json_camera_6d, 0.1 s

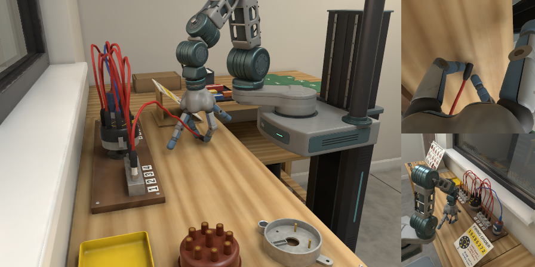R 3 6 1089, 11 90 43, 67 25 -70, 25, tips 0 -22 158, 124 0 139, 0 22 157, -124 0 138. Base. Camera 1283, -2 -93 -36
{"arm": {"position": [0.003, 0.006, 1.089], "rotation": [0.731, -0.360, 0.579, 0.674, 0.249, -0.695], "gripper": 0.025, "thumb": [0.000, -0.022, 0.158], "index": [0.124, 0.000, 0.139], "middle": [0.000, 0.022, 0.157], "ring": [-0.124, 0.000, 0.138]}, "base": [0.000, 0.000, 0.000]}

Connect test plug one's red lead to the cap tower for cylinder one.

{"arm": {"position": [0.003, 0.007, 1.090], "rotation": [0.731, -0.360, 0.579, 0.674, 0.250, -0.695], "gripper": 0.025, "thumb": [0.000, -0.022, 0.157], "index": [0.124, 0.000, 0.139], "middle": [0.000, 0.022, 0.157], "ring": [-0.124, 0.000, 0.138]}, "base": [0.000, 0.000, 0.000]}
